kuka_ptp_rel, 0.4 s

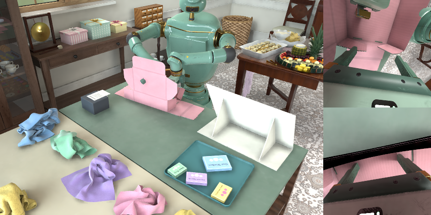R joints 106 9 -110 77 107 -79 95, 599 -25 796, 21 0 -98, -2 -100 0, 110. L joints 107 25 -95 82 140 -113 1, 545 125 881, -19 0 -98, -98 5 19, 110. Torso joints 207. Base. Camera 1829 748 1625, -74 -42 -52, -50 87 1

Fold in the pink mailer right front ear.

R: PTP_REL {A1 -0.08, A2 -0.07, A3 0.03, A4 -0.23, A5 0.05, A6 -0.01, A7 -0.17}
R: GRIP(110.0)
L: PTP_REL {A1 -1.04, A2 1.27, A3 0.89, A4 3.70, A5 -6.96, A6 3.75, A7 0.57}
L: GRIP(97.0)
